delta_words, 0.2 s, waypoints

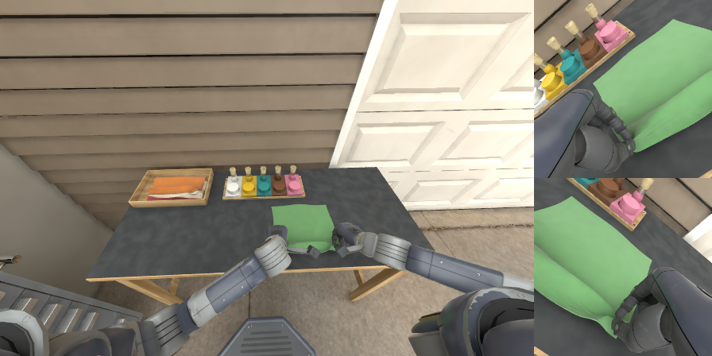R 250 633 278, -8 100 -1, -14 0 99, 0, tips 16 41 123, 16 56 125, 7 45 63, -10 43 56, -22 42 51. L 54 634 272, 9 100 -1, -7 0 -100, 0, tips 18 -42 123, 18 -56 125, 7 -45 63, -10 -43 56, -22 -41 51. Base. Camera 672, 0 72 70, 100 0 0

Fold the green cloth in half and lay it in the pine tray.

R up 8 away 4 tipaway 0 open 1t501515494i503483493m500500500r500500500l501499500 L left 1 up 8 away 3 tipaway 0t499485494i502517493m500500500r499500500l501501501 B500500500
